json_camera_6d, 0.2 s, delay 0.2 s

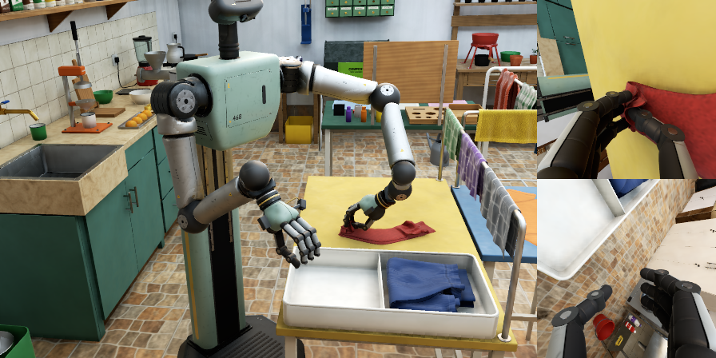R 81 190 1249, 50 85 -16, 51 -44 -74, 40, tips 0 -30 145, 23 28 147, 0 28 147, -23 28 147. L 291 152 1817, -58 52 63, 61 79 -9, 3, tips 0 11 144, 23 -2 145, 0 -10 149, -23 -2 146. Base. Camera 869, -4 -93 -37
{"right": {"position": [0.081, 0.190, 1.249], "rotation": [0.702, -0.289, 0.651, 0.508, -0.437, -0.742], "gripper": 0.040, "thumb": [0.000, -0.030, 0.145], "index": [0.023, 0.028, 0.147], "middle": [0.000, 0.028, 0.147], "ring": [-0.023, 0.028, 0.147]}, "left": {"position": [0.291, 0.152, 1.817], "rotation": [0.543, -0.333, 0.771, 0.609, 0.788, -0.088], "gripper": 0.003, "thumb": [0.000, 0.011, 0.144], "index": [0.023, -0.002, 0.145], "middle": [0.000, -0.010, 0.149], "ring": [-0.023, -0.002, 0.146]}, "base": [0.000, 0.000, 0.000]}

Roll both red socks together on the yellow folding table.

{"right": {"position": [0.081, 0.191, 1.248], "rotation": [0.702, -0.290, 0.651, 0.507, -0.438, -0.742], "gripper": 0.040, "thumb": [0.000, -0.030, 0.145], "index": [0.023, 0.028, 0.147], "middle": [0.000, 0.028, 0.147], "ring": [-0.023, 0.027, 0.146]}, "left": {"position": [0.295, 0.158, 1.815], "rotation": [0.543, -0.331, 0.772, 0.570, 0.820, -0.049], "gripper": 0.000, "thumb": [0.000, 0.002, 0.141], "index": [0.023, 0.000, 0.145], "middle": [0.000, -0.001, 0.145], "ring": [-0.023, 0.001, 0.145]}, "base": [0.000, 0.000, 0.000]}
